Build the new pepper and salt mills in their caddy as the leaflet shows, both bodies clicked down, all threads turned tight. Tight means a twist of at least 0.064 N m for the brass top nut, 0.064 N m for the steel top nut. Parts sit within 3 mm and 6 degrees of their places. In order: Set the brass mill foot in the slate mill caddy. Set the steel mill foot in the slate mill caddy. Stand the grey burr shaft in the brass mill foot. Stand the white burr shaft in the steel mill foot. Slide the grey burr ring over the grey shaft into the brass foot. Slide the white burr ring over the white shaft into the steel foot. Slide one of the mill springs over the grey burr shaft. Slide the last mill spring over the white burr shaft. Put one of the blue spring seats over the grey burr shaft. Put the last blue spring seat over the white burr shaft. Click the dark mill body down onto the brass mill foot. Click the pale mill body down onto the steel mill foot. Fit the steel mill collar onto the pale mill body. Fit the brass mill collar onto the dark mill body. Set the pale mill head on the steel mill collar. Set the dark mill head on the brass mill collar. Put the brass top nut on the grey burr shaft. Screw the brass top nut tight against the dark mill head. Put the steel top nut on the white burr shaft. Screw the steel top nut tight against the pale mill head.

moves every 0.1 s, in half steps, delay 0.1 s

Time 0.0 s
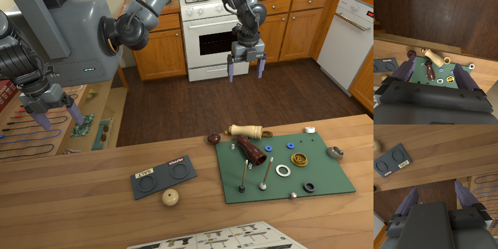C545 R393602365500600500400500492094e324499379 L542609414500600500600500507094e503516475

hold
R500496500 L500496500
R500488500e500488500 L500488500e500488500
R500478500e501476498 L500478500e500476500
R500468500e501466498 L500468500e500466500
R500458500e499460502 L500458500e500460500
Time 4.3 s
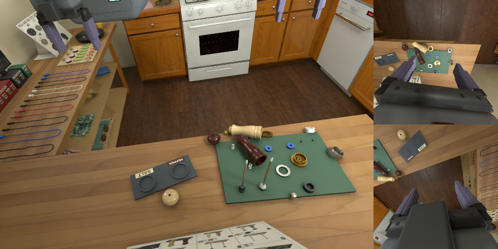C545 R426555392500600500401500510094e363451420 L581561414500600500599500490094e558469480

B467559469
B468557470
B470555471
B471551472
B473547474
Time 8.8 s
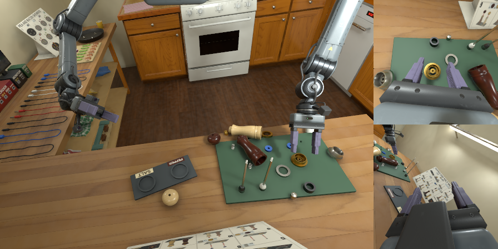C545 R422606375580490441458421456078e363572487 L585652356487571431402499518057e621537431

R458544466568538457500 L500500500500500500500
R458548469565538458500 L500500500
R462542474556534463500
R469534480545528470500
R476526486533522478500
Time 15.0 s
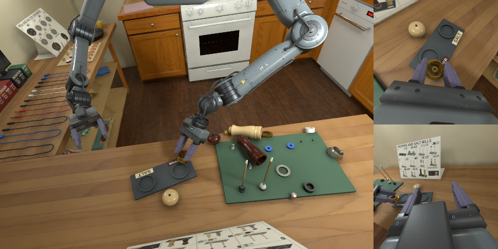C545 R406623364545517412411500455078e370581496 L478656365447571453434500575042e584572410

L485502470
L485504470
L489508473
L489510476
L491512482
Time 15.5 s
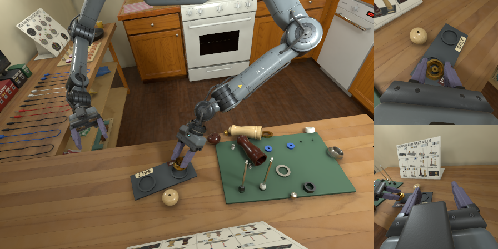C545 R406623364545517412411500455078e370581496 L474657357447571453434500575042e577573407

L493512489
L498512496
L501512498
L500512500
L500514500500500500510
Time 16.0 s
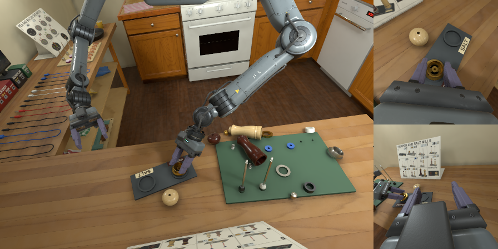C545 R406623364545517412411500455078e370581496 L473661355447571453434500575042e575575407

hold
hold
L500500500
hold
hold
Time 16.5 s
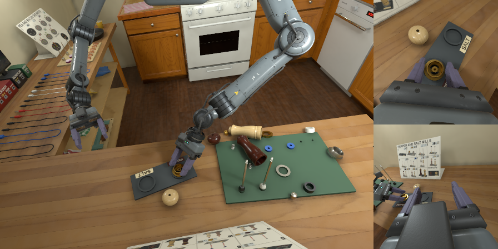C545 R406623364545517412411500455078e370581496 L473662355447571453434500575052e574575407

hold
hold
L514490511
L526480521
L537476525502500501500
L543472520502498501505
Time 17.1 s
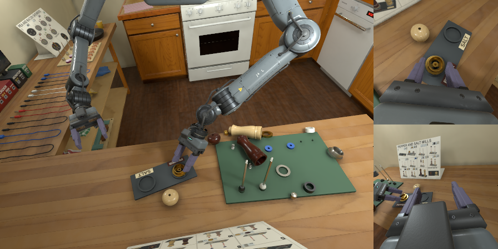C545 R406623364545517412411500455078e370581496 L477660358447571453434500575052e578574408

L567466513502494504500
L591460509503490505500
L609456505505486507500
L612456501504484508500
L617462499504484508500
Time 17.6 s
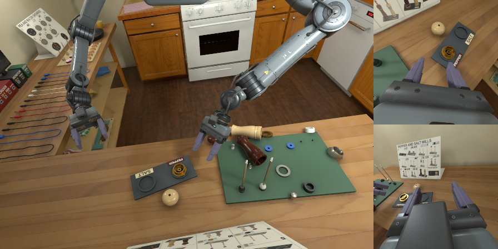C545 R406623364545517412411500455078e370581496 L500649361449570451427495568057e598563414

L621472500505484509500
L624478500505484509500
L625484498504484508500
L625492498502484510500
L625496501502484510500
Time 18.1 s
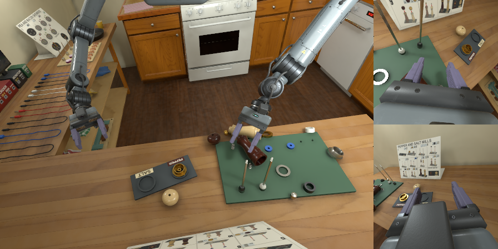C545 R406623364545517412411500455078e370581496 L538642361451568445418485555057e618541427

L628498501502482510500
L627500499502482510500
L625502498502484510500
L625502498502484510500
L627504499501482508500
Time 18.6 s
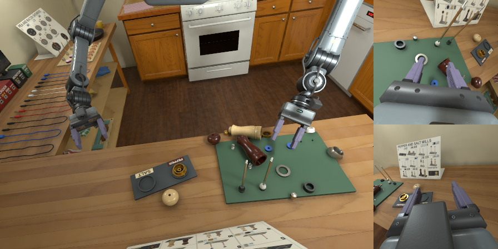C545 R406623364545517412411500455078e370581496 L569642361454565440412476542057e623531433

L627508499501482508500
L627512499501482508500
L625514501501482508500
L621520500500482510500
L614526499500484510500
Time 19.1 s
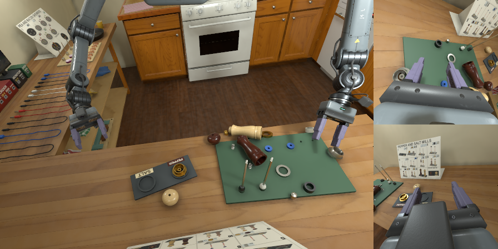C545 R406623364545517412411500455078e370581496 L605645360459562433409468526057e624530435

L591532502501486508500
L568534501501488506500
L538534500e483554496
L513530500500496500500
L501516498
